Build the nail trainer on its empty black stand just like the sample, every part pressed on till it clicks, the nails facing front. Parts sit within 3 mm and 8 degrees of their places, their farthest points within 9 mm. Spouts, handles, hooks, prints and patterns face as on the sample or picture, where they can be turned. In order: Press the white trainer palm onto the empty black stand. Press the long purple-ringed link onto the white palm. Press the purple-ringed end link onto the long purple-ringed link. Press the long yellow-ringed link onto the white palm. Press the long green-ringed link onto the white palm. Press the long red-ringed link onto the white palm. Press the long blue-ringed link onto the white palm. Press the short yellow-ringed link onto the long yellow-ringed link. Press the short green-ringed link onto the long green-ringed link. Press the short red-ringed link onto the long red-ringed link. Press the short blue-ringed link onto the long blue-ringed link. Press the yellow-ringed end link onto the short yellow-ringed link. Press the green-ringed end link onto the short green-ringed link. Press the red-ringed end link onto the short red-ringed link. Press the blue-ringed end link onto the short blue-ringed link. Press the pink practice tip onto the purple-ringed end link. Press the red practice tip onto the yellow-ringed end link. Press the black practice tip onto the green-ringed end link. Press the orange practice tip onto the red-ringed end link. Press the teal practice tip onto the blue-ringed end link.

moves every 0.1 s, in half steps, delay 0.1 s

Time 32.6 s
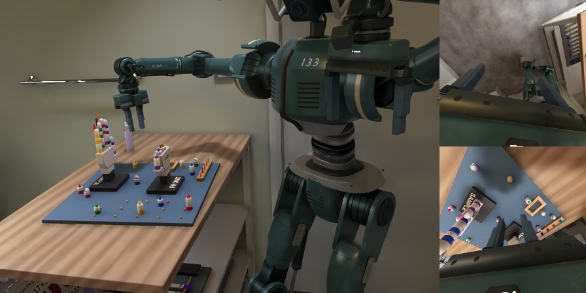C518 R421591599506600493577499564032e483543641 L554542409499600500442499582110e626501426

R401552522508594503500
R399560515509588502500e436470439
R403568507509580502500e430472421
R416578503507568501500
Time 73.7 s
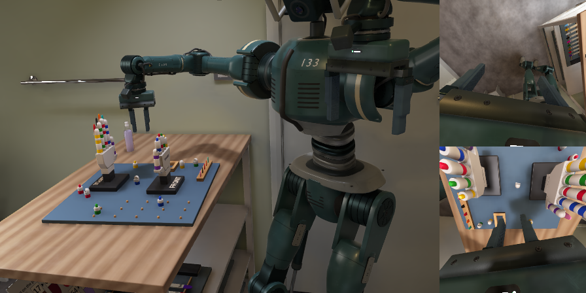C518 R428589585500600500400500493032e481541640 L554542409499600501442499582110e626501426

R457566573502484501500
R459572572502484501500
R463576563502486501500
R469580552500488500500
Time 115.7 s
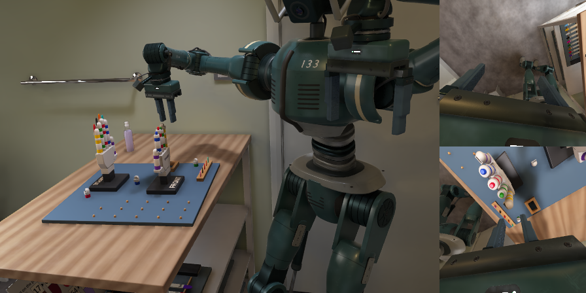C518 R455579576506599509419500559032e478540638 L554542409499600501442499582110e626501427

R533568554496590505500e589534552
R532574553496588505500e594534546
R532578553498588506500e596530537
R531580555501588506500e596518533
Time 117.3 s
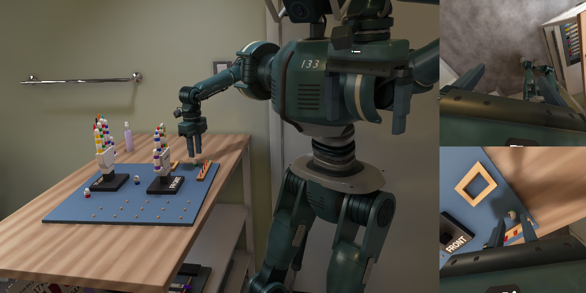C518 R471619604500600500556500583032e525551655 L554542409499600500442499582110e626501427

R498536499500498500500
R500534500e493504499
R501522498e500510500
R500506500e500502500
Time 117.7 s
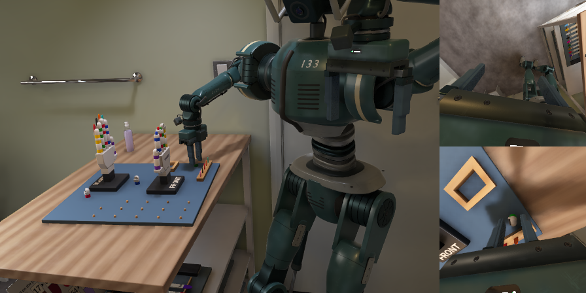C518 R471626603500600500555500584032e523551655 L554542409499600500442499582110e626501427

hold
hold
R500500500500500500468
hold
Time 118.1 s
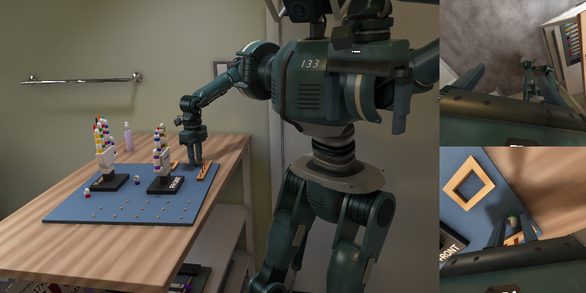C518 R471626603500600500555500584032e523551655 L554542409499600500442499582110e626501427

hold
hold
hold
hold
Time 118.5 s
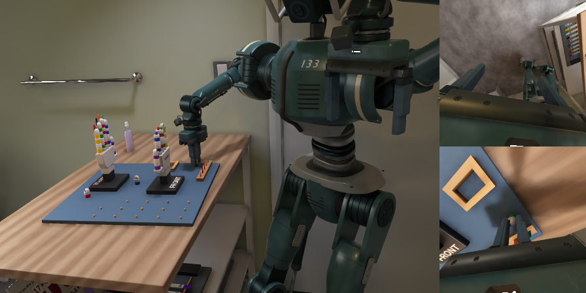C518 R471626603500600500555500584015e523551655 L554542409499600500442499582110e626501427

R500498500
R500484500
R497464500500498500500
R485434496500486500500e500502500
R467410490500472500500e478502498
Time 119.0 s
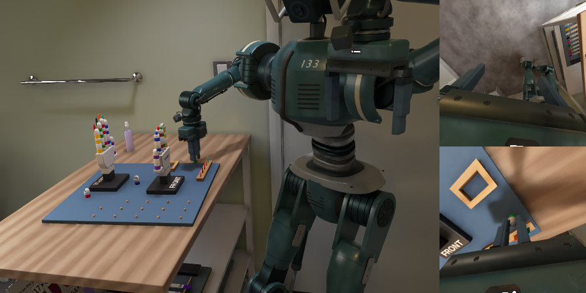C518 R471621603500600500553500584015e523551655 L554542409499600500442499582110e626501427

R451400484500456500500e451500494
R439400477500442500500
R435404469500428500500
R436408462501420498500
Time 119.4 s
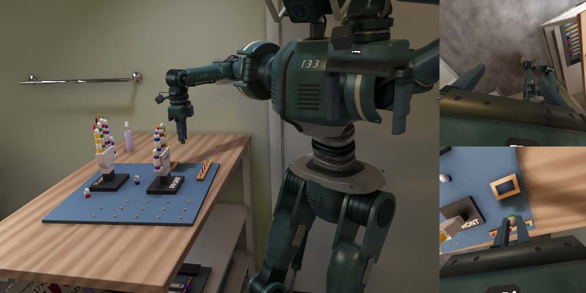C518 R460600600500600500521500598015e515550654 L554542409499600500442499582110e626501427

R442410451501414498500e401482470
R447414441500408500500e401484460
R462420432500404500500
R475428425500404500500
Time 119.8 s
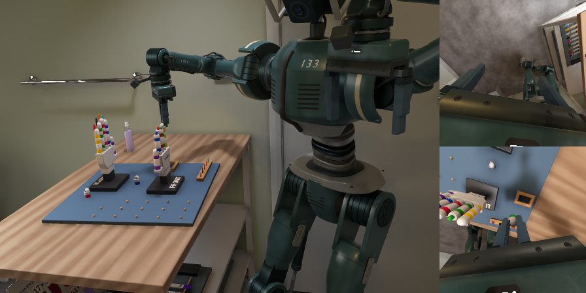C518 R448581589500600500457500590015e494547648 L554542409499600500442499582110e626501427

R492438417500404500500
R501448412498406499500
R512470417498418499500
R519490428499432502500
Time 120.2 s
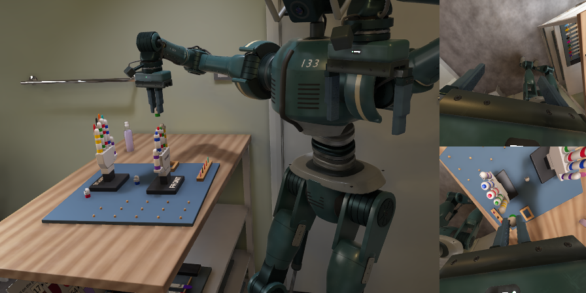C518 R447569571501600501410500543015e478539637 L554542409499600500442499582110e626501426

R516510454499458502500
R509518479498480499500
R502514494
hold
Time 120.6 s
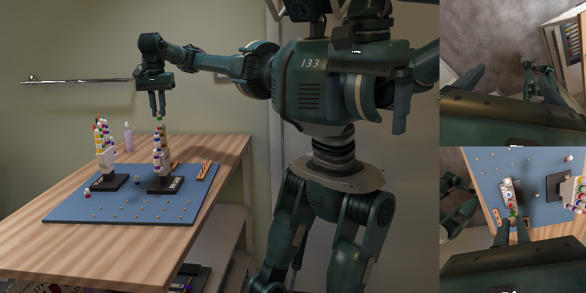C518 R449570563500600500401500516015e472536632 L554542409499600500442499582110e626501426

hold
hold
R499512502
R499524502502502501500
R499528502
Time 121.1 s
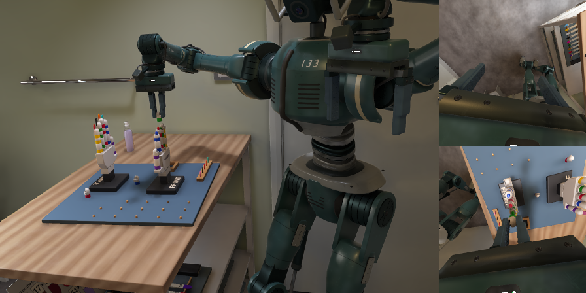C518 R449571563500600500401500517015e472537632 L554542409499600500442499582110e626501426

R500524500
R500522500
R500522500
R500520500
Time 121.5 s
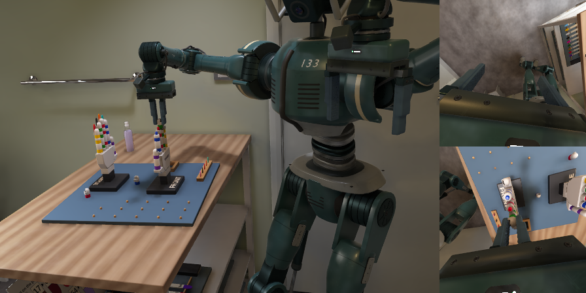C518 R449577563500600501402500518015e473538633 L554542409499600500442499582110e626501426

R500520500
R499522502
hold
R499516502
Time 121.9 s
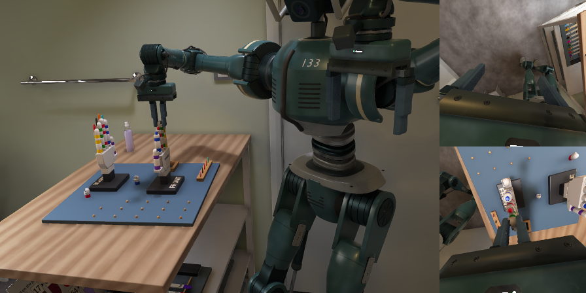C518 R449578562499600500402499518015e473538633 L554542409499600500442499582110e626501426

R500508503
R499506502
hold
hold
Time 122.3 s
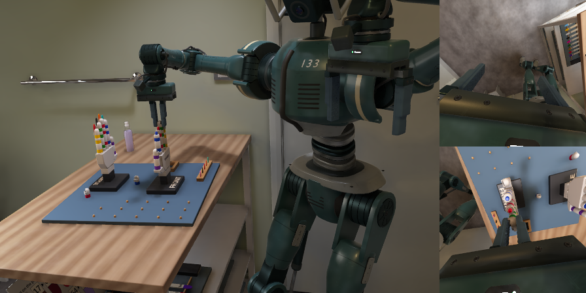C518 R449578563500600500402500518015e473538633 L554542409499600501442499582110e626501426

hold
R500500500500500500500
hold
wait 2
R499500502500500500517
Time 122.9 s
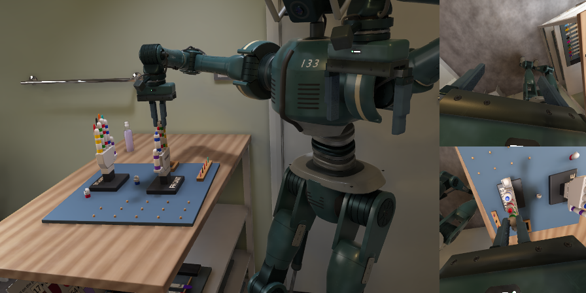C518 R449578562500600500402500518015e473538633 L554542409499600500442499582110e626501426

hold
hold
hold
hold
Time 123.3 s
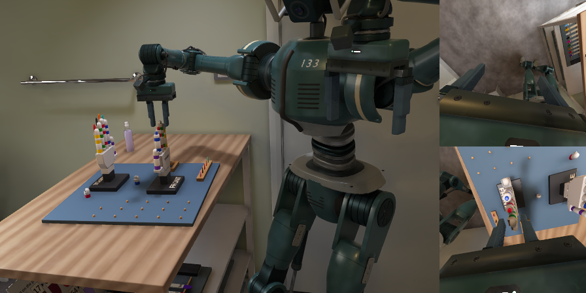C518 R449578563500600500402500518032e473538633 L554542409499600500442499582110e626501426

R500490500
R500474500
R489464491499514502500
R474464482497532500500
R451478472493558502500
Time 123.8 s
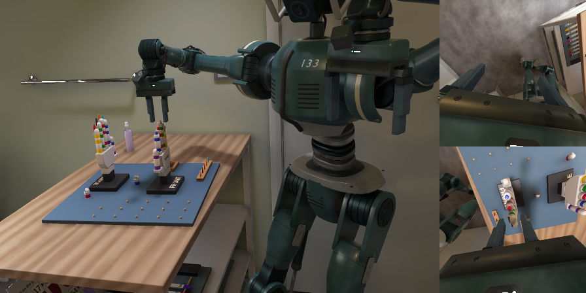C518 R448574562499600500402499521032e472537632 L554542409499600500442499582110e626501426

R432496464492580504500
R419514461492592507500
R414526463493596509500
R412534469493598509500e476496466
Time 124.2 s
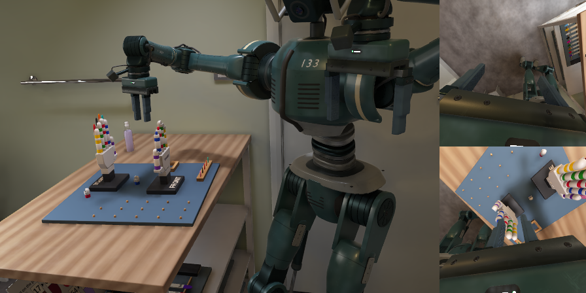C518 R435572555496600496427500568032e466535625 L554542409499600500442499582110e626501426

R412540476494598511500e476498463
R410548482497598513500e473500456
R409556489500598513500
R407564495502598514500
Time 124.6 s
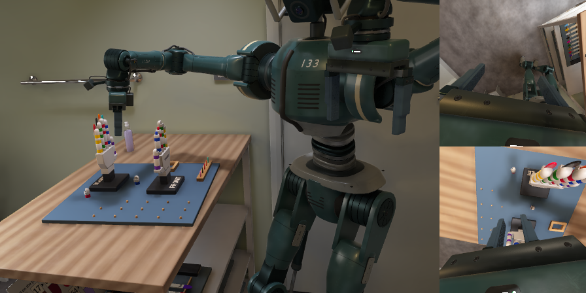C518 R417580550486599499490500599032e460535616 L554542409499600500442499582110e626501426

R408572501503598512500
R412582505504594511500
R419592510507588511500
R434600512507570508500
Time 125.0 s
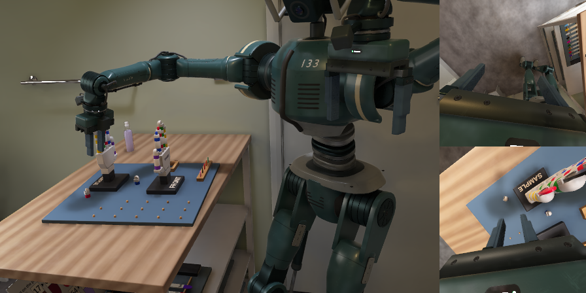C518 R398595549482598513557499582032e454539602 L554542409499600500442499582110e626501427

R450602512505554507500
R470582509503534505500
R486556504
R496530502502504501500
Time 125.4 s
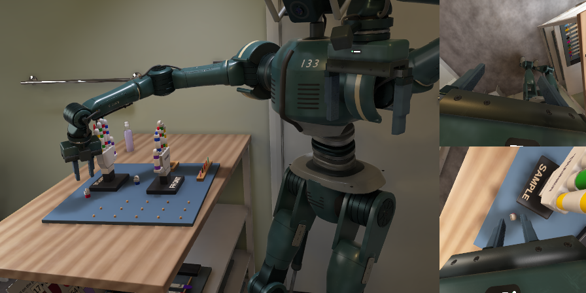C518 R387614551486596523585500552032e451547587 L554542409499600500442499582110e626501427

hold
hold
hold
R501516498500496500500
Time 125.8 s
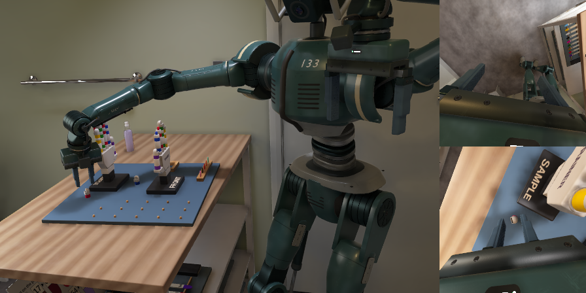C518 R386618551486596524586500551032e451549585 L554542409499600500442499582110e626501426

R504532495498494499500
R504540498
R500536500499498502500
R500524500
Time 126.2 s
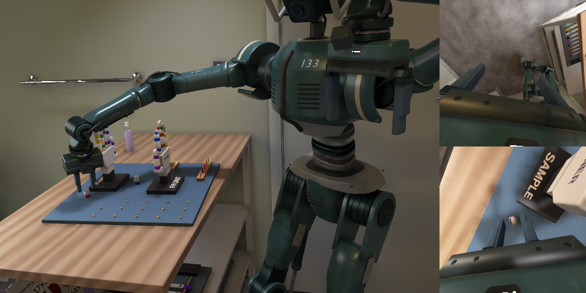C518 R387623551486596523585500553032e451551585 L554542409499600500442499582110e626501426

R501508498500500500500
hold
hold
R500500500500500500468
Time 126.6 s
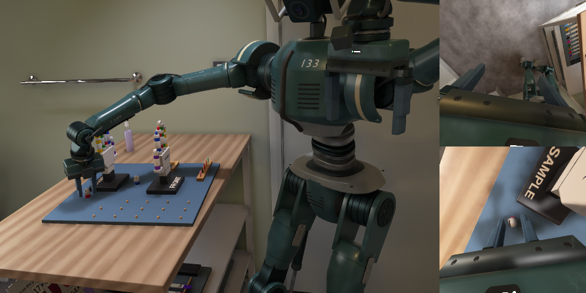C518 R387626551485596523585500553032e451553584 L554542409499600500442499582110e626501426

hold
hold
hold
hold
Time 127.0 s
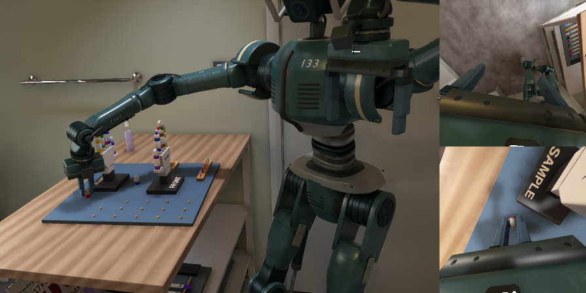C518 R387626551485596523585500553016e451553584 L554542409499600500442499582110e626501426

hold
R500496500
R500482500
R500460500500498500500
R507426498500492500500e501460528
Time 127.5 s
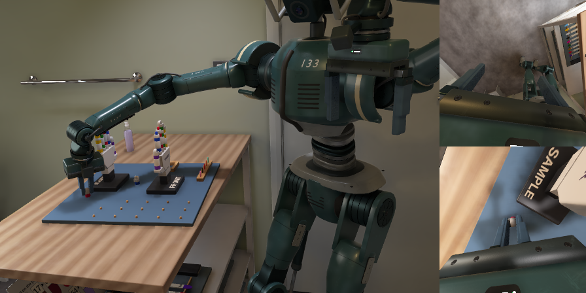C518 R387625551485596523585500553015e451552585 L554542409499600500442499582110e626501426

R517400495500482500500e500444538
R531388494500466500500
R545390492500450500500
R559398490501432498500
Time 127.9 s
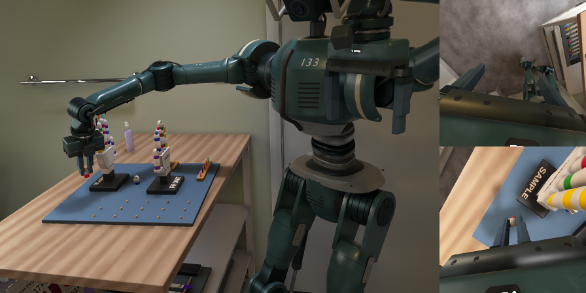C518 R390606550481596521576501565015e451542593 L554542409499600500442499582110e626500426

R571402487501418498500
R579416491501410498500
R585426493500404500500
R587440500500400500500
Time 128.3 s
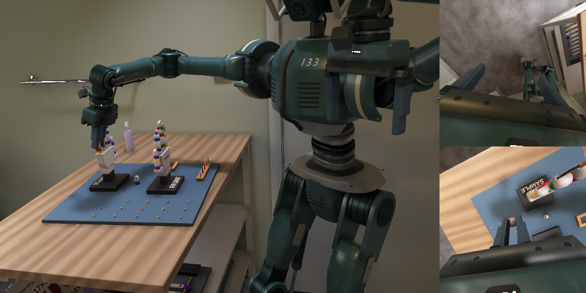C518 R404585548473596508530500595015e457535609 L554542409499600501442499582110e626500426

R587450505501400498500
R588456511501400498500
R588464514501402498500
R588470521501402498500
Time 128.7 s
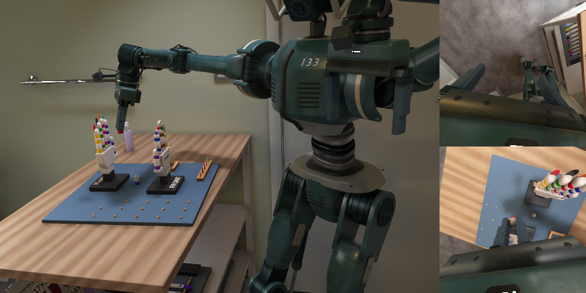C518 R423574549474596489459499591015e465535624 L554542409499600501442499582110e626500426

R585476524501402498500
R574484525500414497500
R561492526500428497500
R545500520498448499500
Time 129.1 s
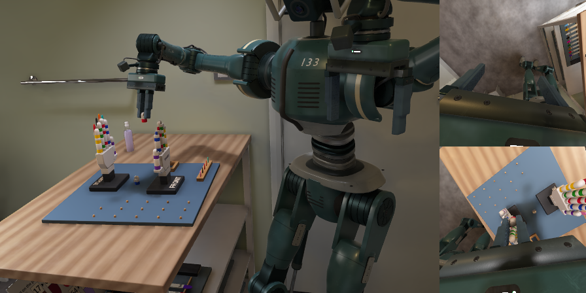C518 R441568554487596476411499545015e474538634 L554542409499600501442499582110e626500426

R530504514500466500500
R517506508501480498500
hold
R502504501500498500500
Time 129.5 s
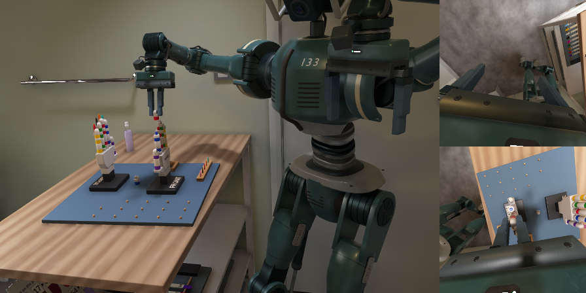C518 R448568557495596473402500518015e479539638 L554542409499600500442499582110e626500426

hold
hold
hold
R500510497
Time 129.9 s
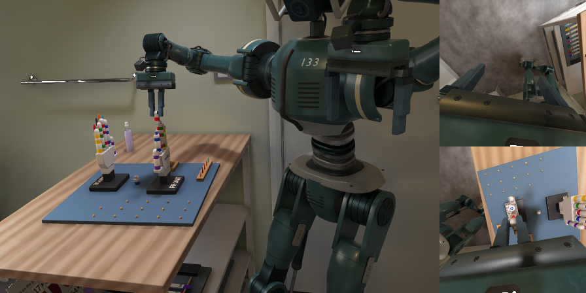C518 R448569557495596473401500517015e479539639 L554542409499600500442499582110e626500426

R501522496501500498500
R500526497
R498524499
R500522500
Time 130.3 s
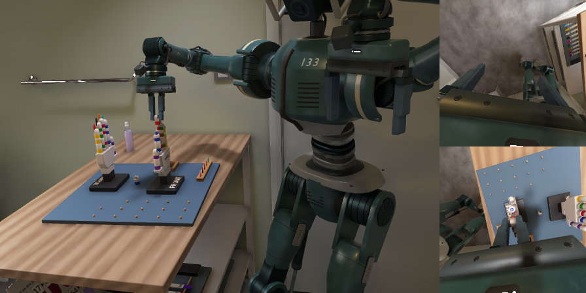C518 R448573557496596473401500517015e479539639 L554542409499600500442499582110e626500426

R502522501
R500522500
R500518500
R500520500
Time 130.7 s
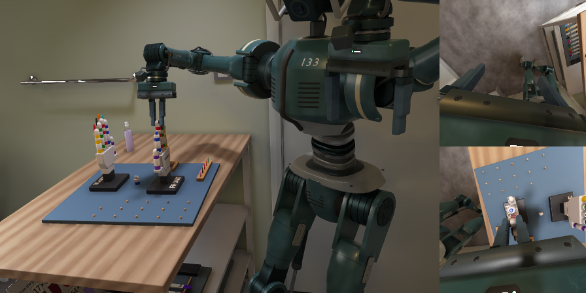C518 R448576557495596473401500517015e480540639 L554542409499600500442499582110e626500426

hold
R500512500
R500506500
R500504500
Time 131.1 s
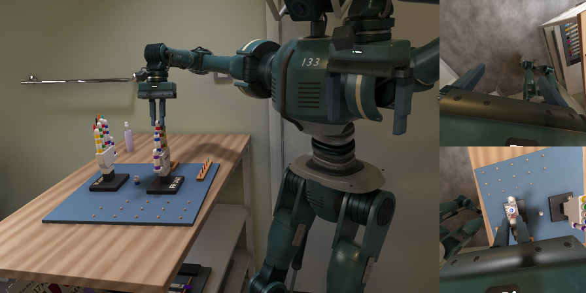C518 R448576557495596473401500517015e480540640 L554542409499600501442499582110e626501426

hold
hold
R500500500
hold
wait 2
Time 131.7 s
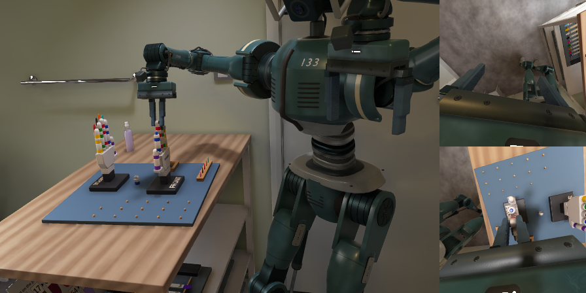C518 R448576557496596473401500517015e480540639 L554542409499600500442499582110e626501426

R500500500500500500517
hold
hold
hold
hold
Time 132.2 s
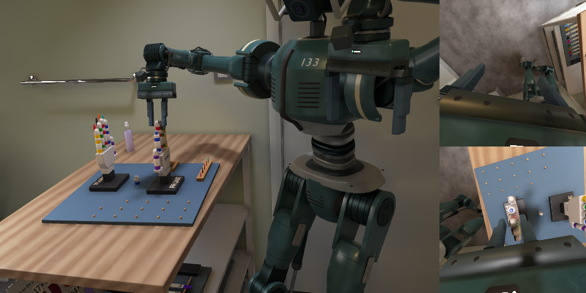C518 R448576557496596473401500517032e480540639 L554542409499600500442499582110e626500426

R500490500
R500476500500502500500
R493456502500510500500
R488442506501520498500
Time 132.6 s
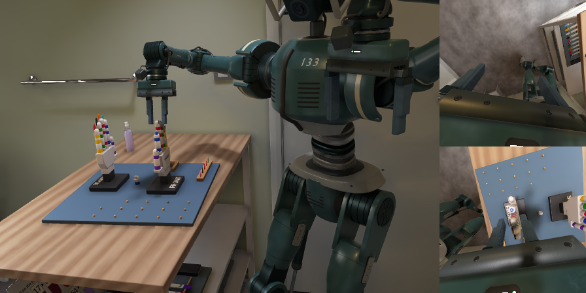C518 R448574557495596473401500517032e480539639 L554542409499600500442499582110e626500426

R480448510503540500500
R470472515504562498500
R461498520505578497500
R457520522505584497500
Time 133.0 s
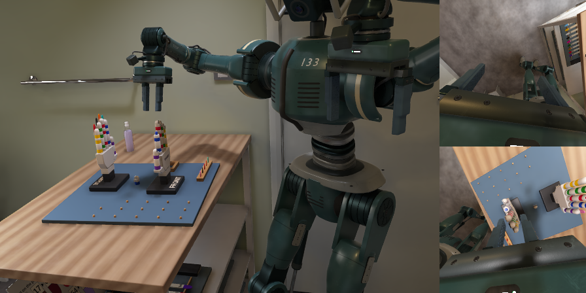C518 R444564559489597477410500545032e477538637 L554542409499600500442499582110e626500426

R457538522505590497500
R459550523504592495500
R459562523502590494500
R459574523502590494500
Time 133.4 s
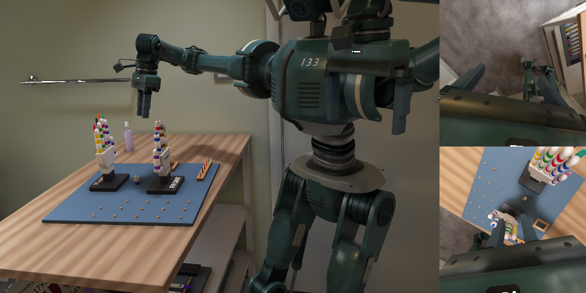C518 R435571563482598490455500589032e475538635 L554542409499600500442499582110e626500426

R461588523502586494500
R464598520499582494500
R471604518498572496500
R476606514500560497500e486510486
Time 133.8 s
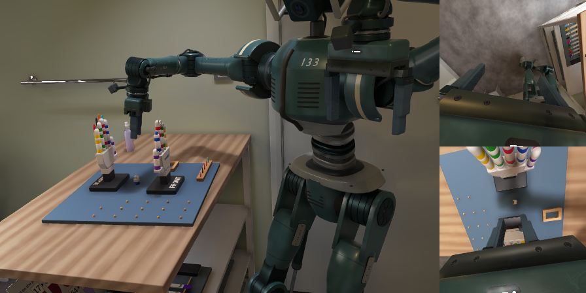C518 R427590568484599503517500599032e472541632 L554542409499600500442499582110e626500426

R481604511500544497500e486510486
R488600506498530499500e487510487
R495576503499516502500
R497548500499506502500
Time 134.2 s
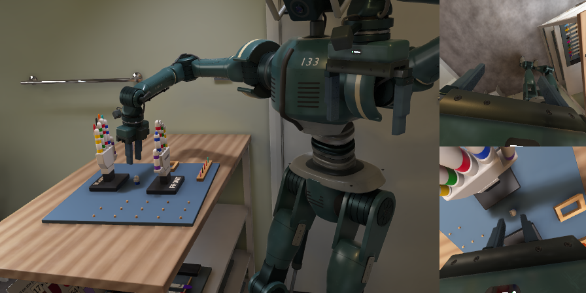C518 R423612571489599507549499587032e469543629 L554542409499600501442499582110e626501426

R500524500
R500508500500500500500
hold
hold
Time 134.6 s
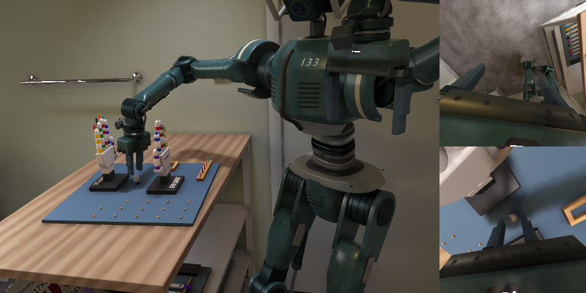C518 R423619571488599507552500586032e469544628 L554542409499600500442499582110e626500426

R501514498500498500500
R504530498
R503538500500498500500
R500536500
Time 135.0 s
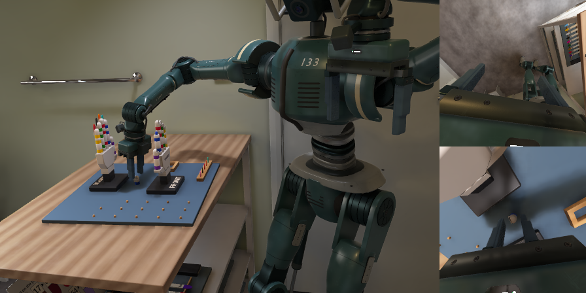C518 R423622570488599507551500586032e468545628 L554542409499600500442499582110e626500426

R500522500
hold
hold
R500500500500500500468
hold
